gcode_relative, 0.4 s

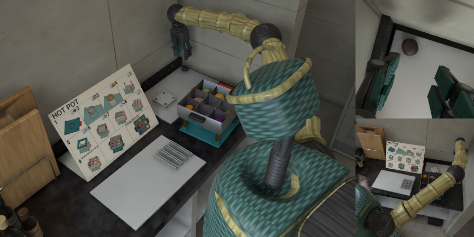R 974 -499 145, 3 -19 -98, -98 -21 1, 51. Base. Camera -230 523 1121, 58 -47 -67, -64 -77 -1

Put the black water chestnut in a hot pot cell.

G91 G1 X18.6 Y-23.9 Z-54.2 A0.2 B0.2 C-0.6 S54.2
